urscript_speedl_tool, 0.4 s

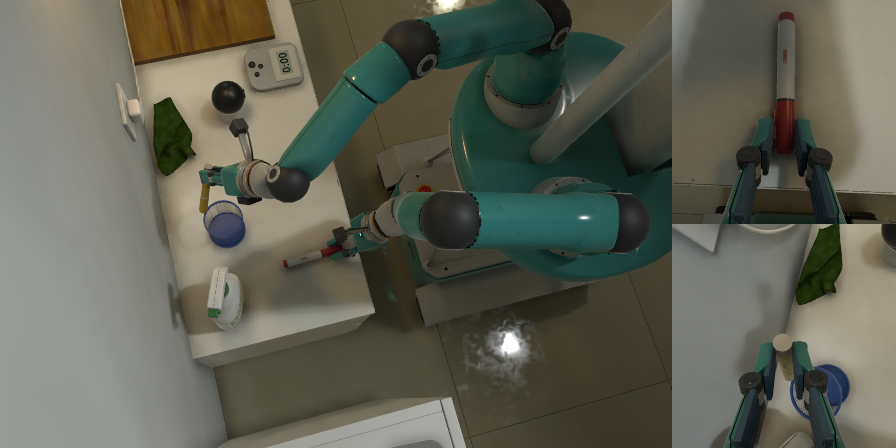R -153 1200 420, -63 72 29, 75 46 48, 15. L 102 1401 325, -55 82 -15, -27 0 96, 19. Camera 1422, 7 96 26, 100 -7 0

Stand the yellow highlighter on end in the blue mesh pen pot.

speedl(in_tool([-0.060, -0.076, -0.038, 0.15, 0.03, -1.59]), a=5) # right
rq_move(254) # right
speedl(in_tool([0.000, 0.000, 0.000, 0.00, 0.00, 0.00]), a=5) # left
rq_move(255) # left
